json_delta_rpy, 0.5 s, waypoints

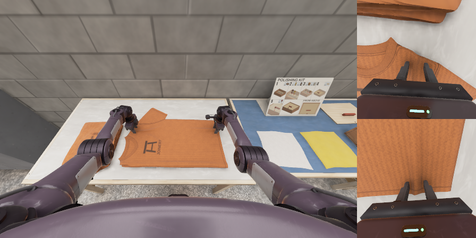R 615 -276 15, 1 1 -100, 100 0 1, 37. L 617 328 14, 1 0 -100, 100 -1 1, 38. Base. Head 0 52. Camera 131 0 771, 61 0 -79, 0 -100 0

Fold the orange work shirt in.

{"right": {"position": {"x": -7.1, "y": -0.1, "z": -4.3}, "rotation": {"roll": 0.0, "pitch": -0.1, "yaw": 0.0}, "grip": 0.21}, "left": {"position": {"x": -7.7, "y": 0.4, "z": -4.7}, "rotation": {"roll": 0.1, "pitch": 0.5, "yaw": 0.4}, "grip": 0.23}, "base": {"forward": 0.0, "left": 0.2, "turn_left": 0.0}, "head": {"pan": -0.2, "tilt": 0.0}}
